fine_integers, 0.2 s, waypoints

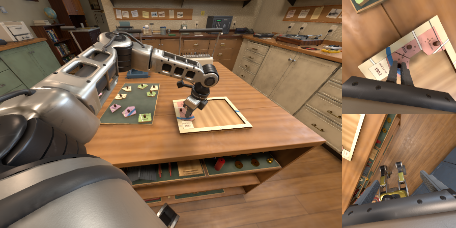R 306 -153 331, 0 0 -100, 0 -100 0, 110. L 481 241 38, 0 26 -97, 100 -1 0, 10. Base. Head 38 41. Camera 106 52 397, 59 47 -66, 62 -78 0
30554,-15295,33125,31416,3,5,11000,48053,24061,3797,-20914,-20736,-2706,1042,0,0,0,6687,7168

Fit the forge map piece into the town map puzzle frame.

30550,-15290,33121,31414,5,5,11000,47928,24146,3489,-20825,-20815,-2685,40,9,4,6,6603,7168
